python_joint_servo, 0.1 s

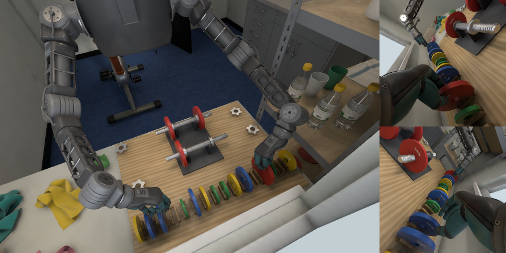R joints 51 17 -45 53 77 -63 -88, 679 -102 144, 34 3 -94, -8 100 0, 24, tips 15 27 124, 23 67 126, 6 66 125, -10 40 66. L joints 40 35 -29 57 83 -69 -100, 646 337 119, 34 2 -94, -8 100 -1, 9, tips 15 -35 124, 23 -59 126, 7 -59 125, -10 -40 63. Torso joints 487. Base. Camera 888 -11 788, -62 16 -77, 32 94 -7
right.servo_j([0.898, 0.293, -0.784, 0.930, 1.340, -1.107, -1.539])
right.gripper.move(0.024)
right.move_thumb(0.015, 0.027, 0.124)
right.move_index(0.023, 0.067, 0.126)
right.move_middle(0.006, 0.066, 0.125)
right.move_ring(-0.010, 0.040, 0.066)
left.servo_j([0.698, 0.614, -0.509, 0.991, 1.446, -1.197, -1.741])
left.gripper.move(0.009)
left.move_thumb(0.015, -0.035, 0.124)
left.move_index(0.023, -0.059, 0.126)
left.move_middle(0.007, -0.059, 0.125)
left.move_ring(-0.010, -0.040, 0.063)
torso.move(0.487)
base.move(0.000, 0.000, 0.000)

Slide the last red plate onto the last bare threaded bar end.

left.servo_j([0.697, 0.618, -0.508, 1.001, 1.445, -1.200, -1.734])
left.gripper.move(0.000)
left.move_thumb(0.018, -0.061, 0.112)
left.move_index(0.021, -0.044, 0.120)
left.move_middle(0.005, -0.045, 0.118)
left.move_ring(-0.010, -0.040, 0.061)
